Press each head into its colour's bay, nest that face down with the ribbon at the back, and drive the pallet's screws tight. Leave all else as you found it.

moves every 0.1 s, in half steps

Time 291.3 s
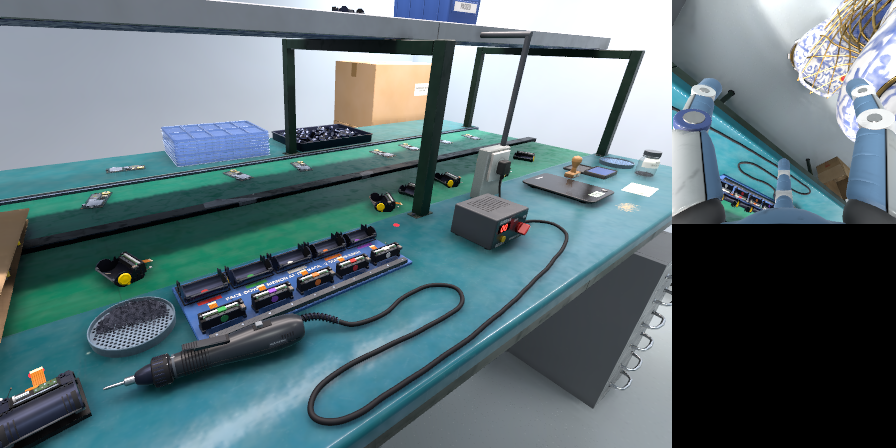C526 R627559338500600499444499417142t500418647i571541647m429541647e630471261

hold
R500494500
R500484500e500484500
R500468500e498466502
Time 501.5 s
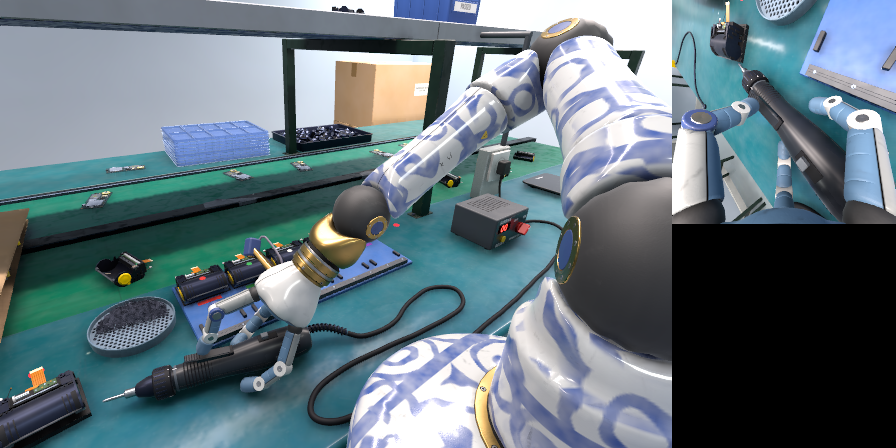C526 R467590334434570471564572528065t500460646i535520646m465521647e573502374

Re508518503
Re500504500
Rm499500500e500502500
Re500502500
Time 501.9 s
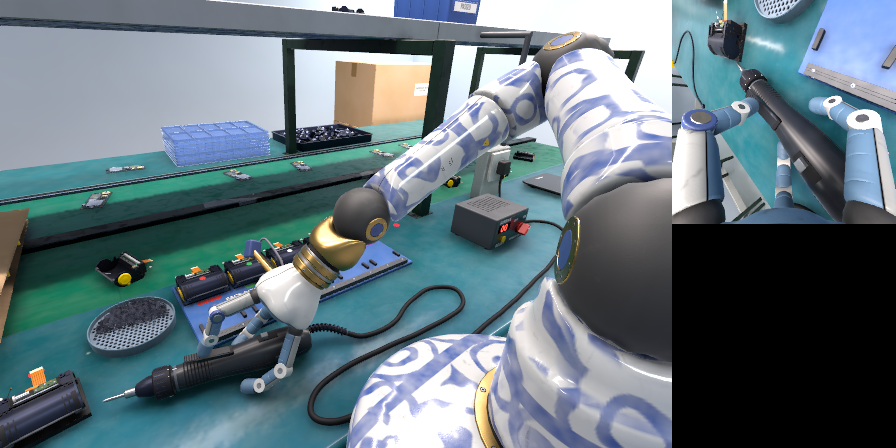C526 R467591334435570471564572528065t500460646i535520646m465520646e574504374

Re500502500
Re500502500
Rt500502500i498499500m502500500
R500502500498500504500t500507500i493496500m507497500
R500504500499500508500t500511500i490494500m510495500
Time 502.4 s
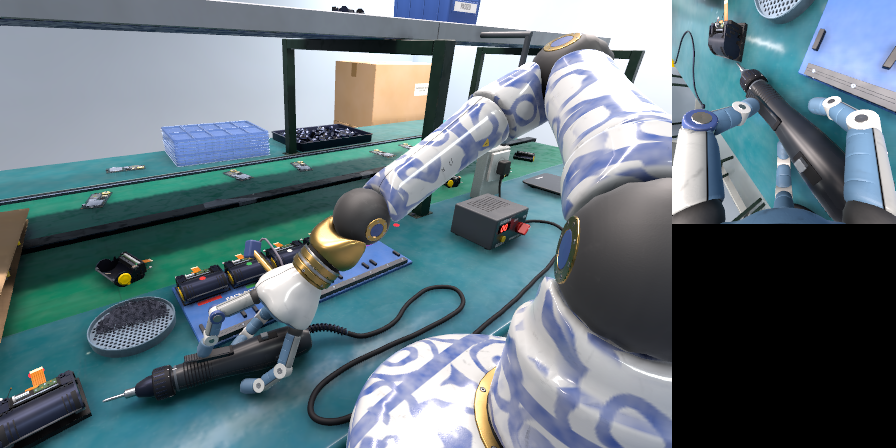C526 R467591334434569470563572528062t500461646i533519646m466519646e575505374

R498506500497500510500t500498500i490494500m510495500
R498506500497502508500i490494500m510494500
R498506500496500506500i490494500m510494500
R500504498497500508500t500499500i489494500m510494500
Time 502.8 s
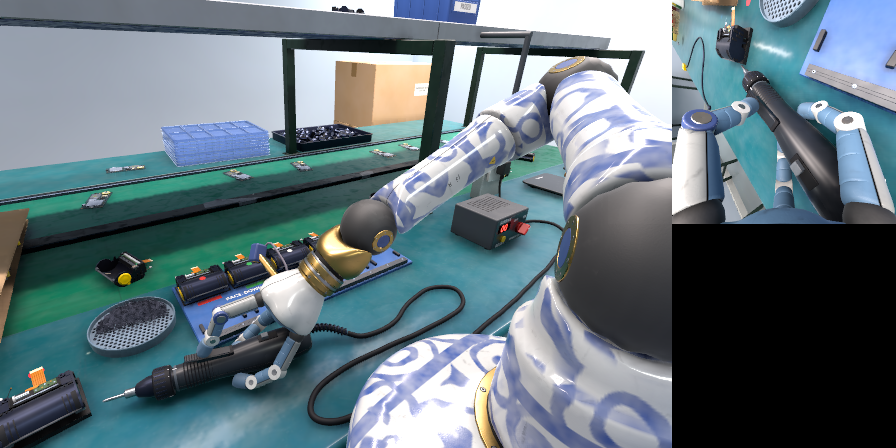C526 R467591334429564469558577526046t500459646i523512647m478513647e578511375

R498504498497500508500i498500499m502499500
R498504500497500508500t500505500i495498497m503499498
R498502500497500508500t500509499i491496495m506497496
R500502500496500506500t500510498i489494495m509495495
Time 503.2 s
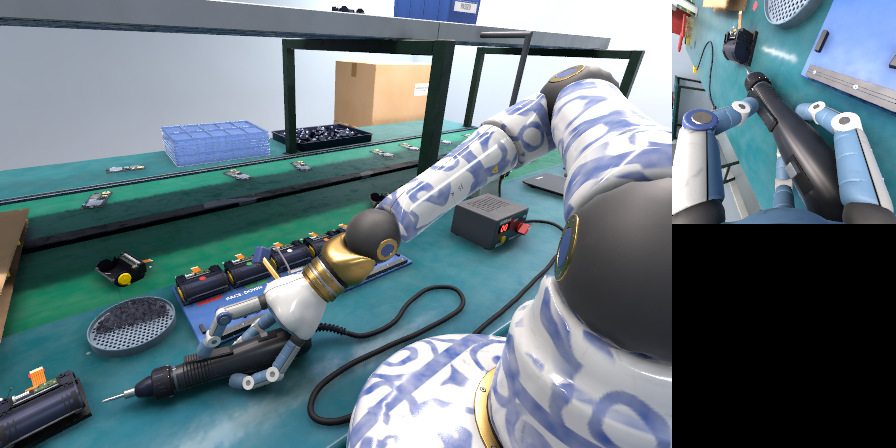C526 R466592334426559468554581524043t500460647i521512647m479512646e580514374

R500504498498500506500
R498504498498500506500
hold
hold
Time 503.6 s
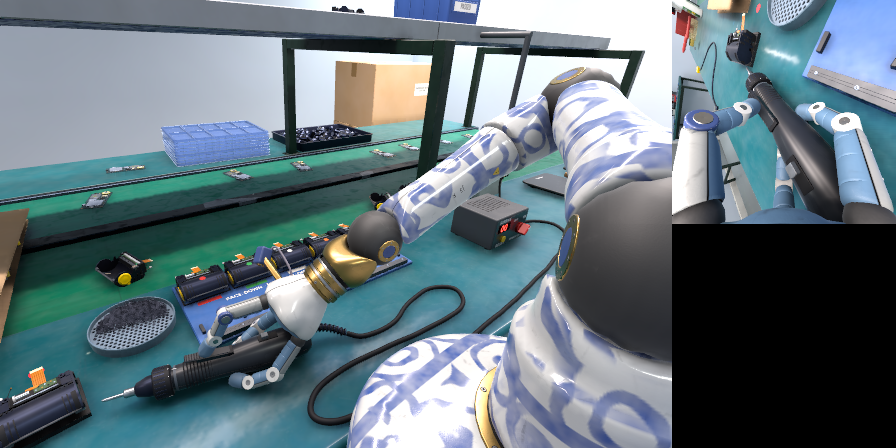C526 R466592334425557467552582524041t500462646i521512647m480512646e580514374

Ri490493495
hold
hold
Rt500514496i482489490m517490491
R498500500t500524492i472483481m527484482
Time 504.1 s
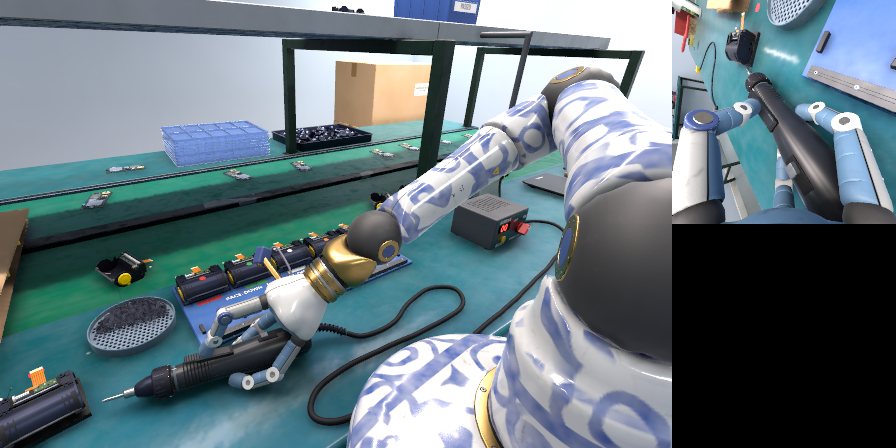C526 R466592334425558467553582524040t500463646i520511646m480511646e580514374

R498480502498500504500t500526491i469482479m529483480
R498458504502496500500i469482479m530484480
R499446510512492493500t500521492i469482478m530483479
R495442514521488487500
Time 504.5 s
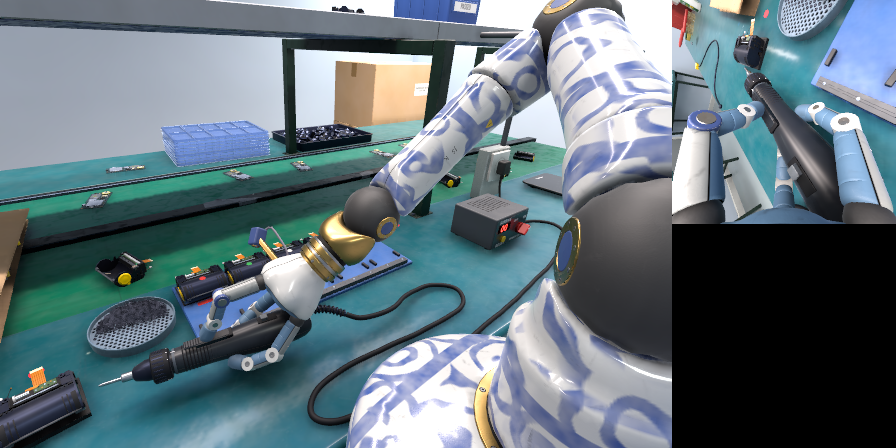C526 R466584335428562467554579530036t500467645i520511646m480511646e570493371

R493442519527484482500t500520493
R493442519529484480500m530483479
R493446519527484478500
R495448516527484478500
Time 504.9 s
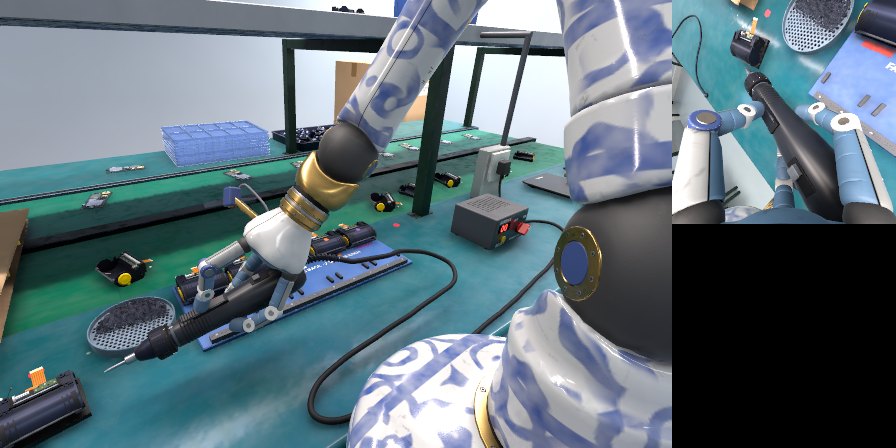C526 R465574339442577473559563550036t500467645i520512646m480511646e547460346

R493446519529484478500
R495448518529484478500
R495450518529484478500m531484479
R495450518529484478500
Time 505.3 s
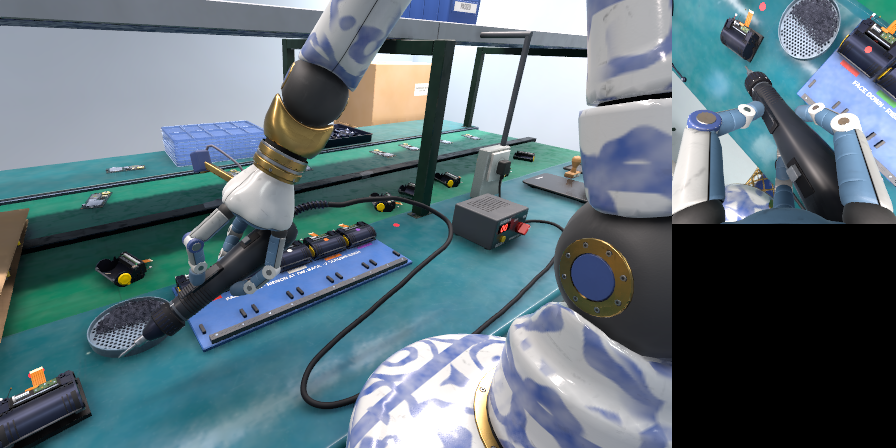C526 R465564343456588483560542568036t500467645i519512646m480511646e539449324

R495452516528484476500
R493456513528484476500m532485479
R490464507529484478500
R490468503529484478500
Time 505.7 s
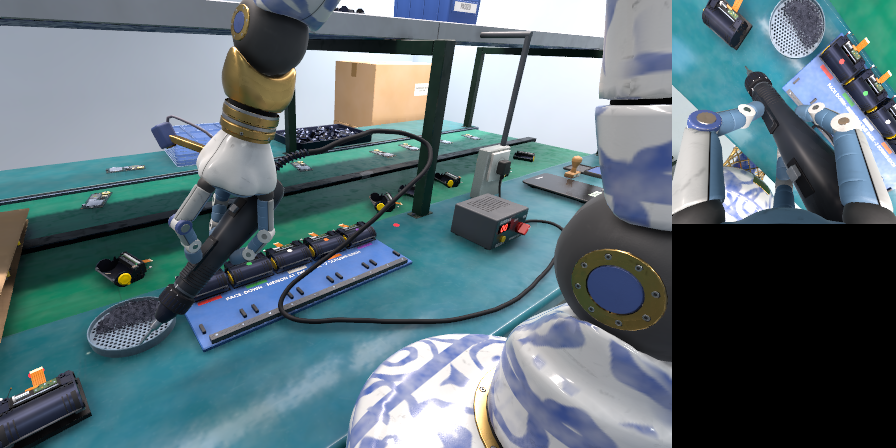C526 R464556345472596497556519581036t500467645i519511646m480511646e537447314

R490474499527484478500
R488476495529484478500
R485478491529484478500
R485480489529484478500i469483478m532486478
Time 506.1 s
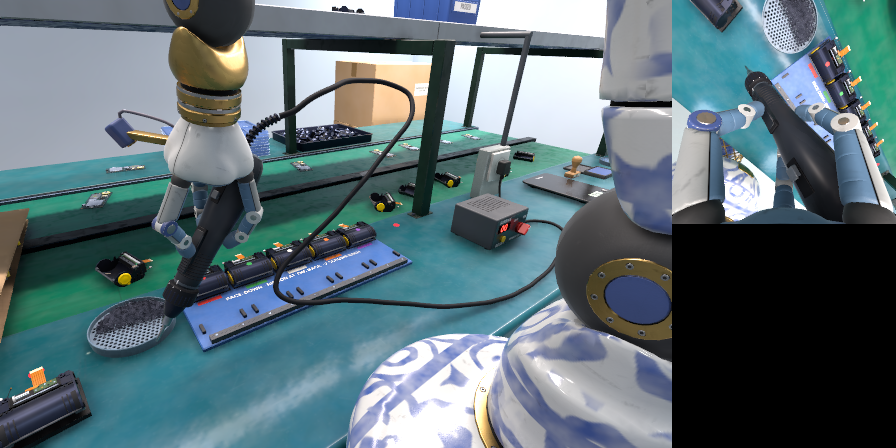C526 R462552345484598512548497587036t500467645i519511646m480511646e535446310

R485482489529484478500
R485482489529484478500
R487484487527484478500
R485484487527484478500
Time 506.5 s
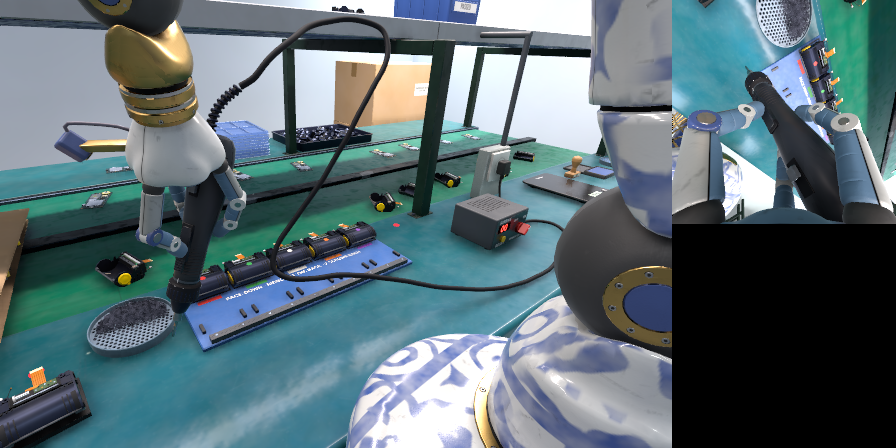C526 R459549343498595532534471589036t500467645i519512646m480512646e530447309

R485484487529484478500
R485484487529486478500
R487486487529486478500
R489486489527486478500i469484478m533487478
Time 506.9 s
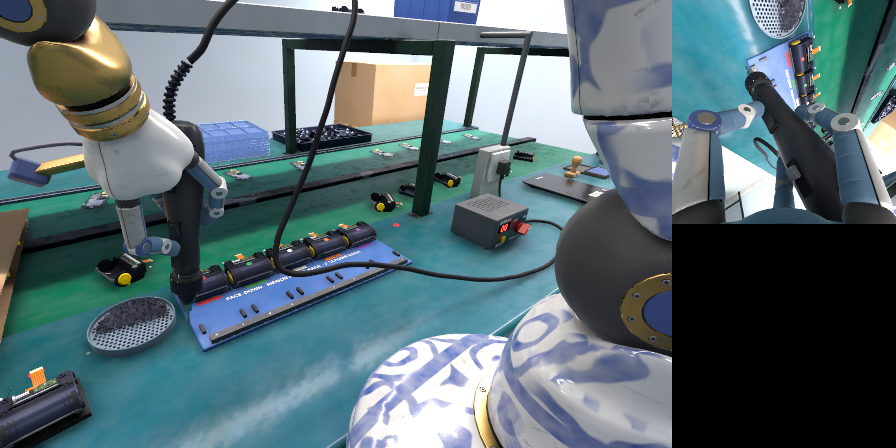C526 R456546341507586550518449584036t500467645i519511646m480511646e523449308

R493490492517490487500
hold
hold
R500498500500500498500
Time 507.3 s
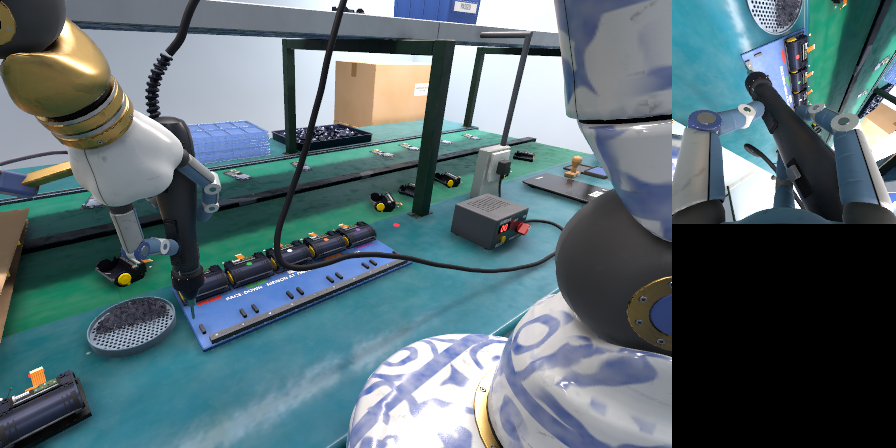C526 R456545341508583555514445582036t500467645i519512646m481512646e520450308

hold
hold
hold
R504504506t500517494i471486482m530490481
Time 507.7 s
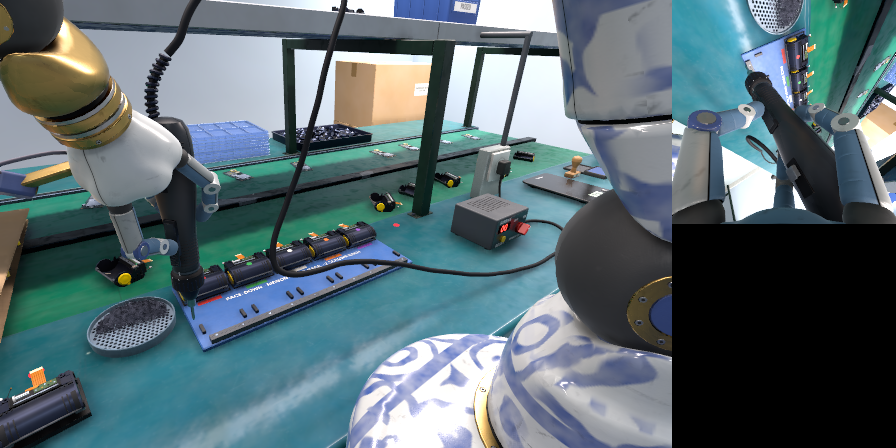C526 R455545341509583555513445582036t500467645i519512646m481512646e520451308

R507512514t500512496i476489486m526492485
R509516517t500509498i479491489m523494488
R507516516t500507499i481492491m521496490
R507514514t500506499i483493492m519496491
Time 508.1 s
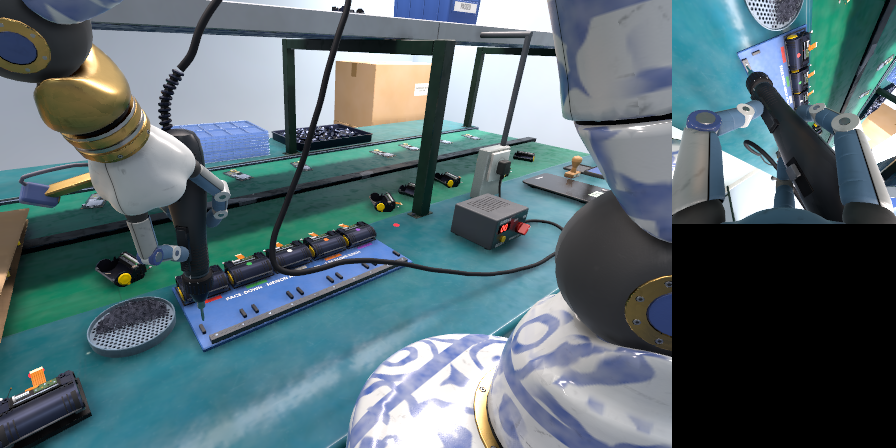C526 R457549344509583555513445582039t500465645i520512646m480513646e519451309

R507514516t500505499i484493493m518497492
R507512516t500505499i485494493m517497492
R507510514t500504499m516497493
R504506506i486494493
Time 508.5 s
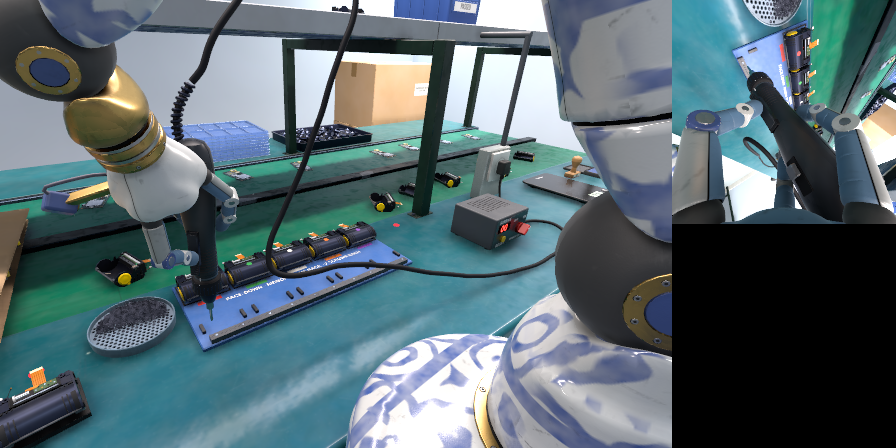C526 R458552347509583555513445582040t500464645i520513646m480513646e519451310

R502500502m515496493
Rt500504500i486494494
hold
hold
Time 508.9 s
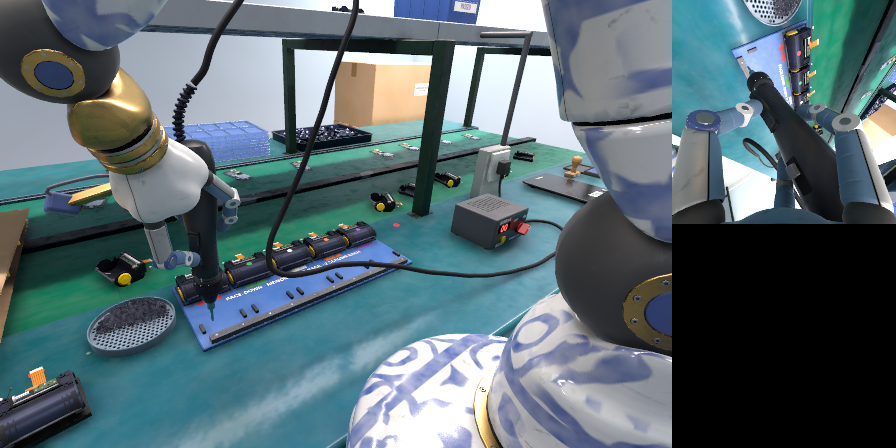C526 R458552347509583555513445582040t500464646i520513646m480513646e519451310

Rt500504499m514497493
hold
Rm514496494
hold
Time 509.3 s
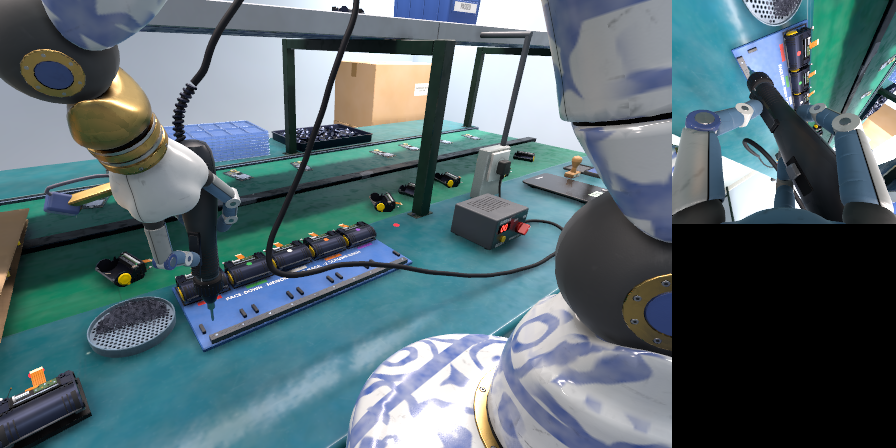C526 R458552347509583555513445582041t500464646i520513646m480514646e519451310

hold
hold
hold
hold
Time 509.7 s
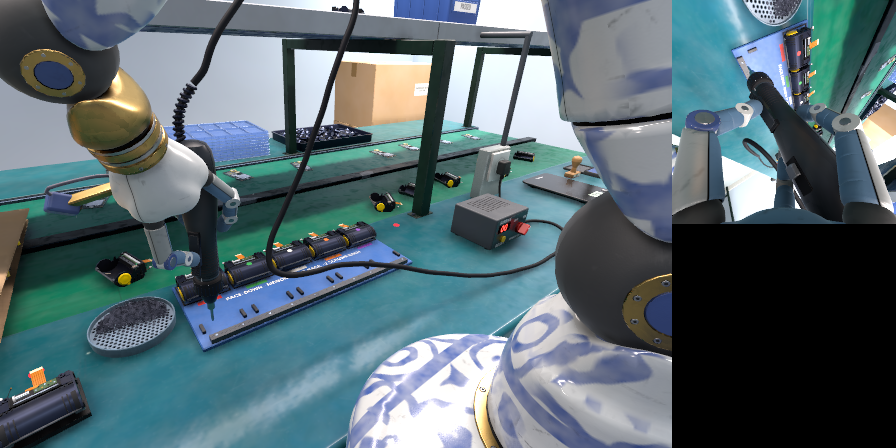C526 R458552347509583555513445582041t500464646i520513646m480513646e519451310

R500504494502500496500
R499510490504500494500
R497510490504500494500
R499506492
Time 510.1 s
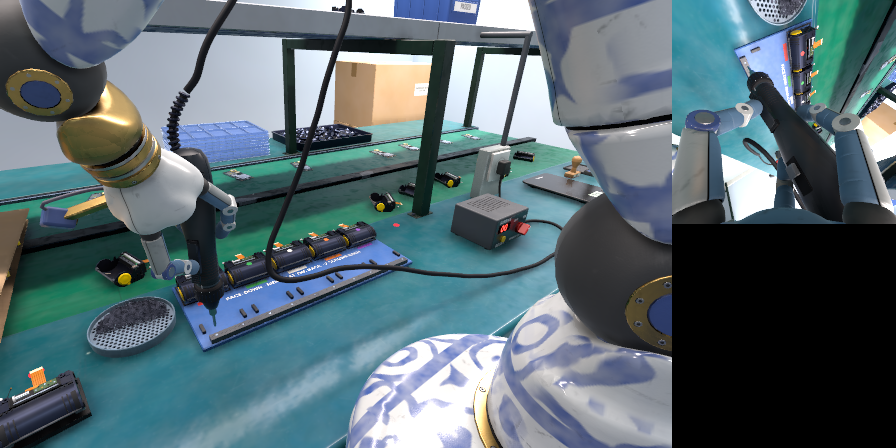C526 R458554346511582556512443581041t500464646i520513646m480513646e516453311

hold
hold
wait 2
Rt500503500m515496493
hold
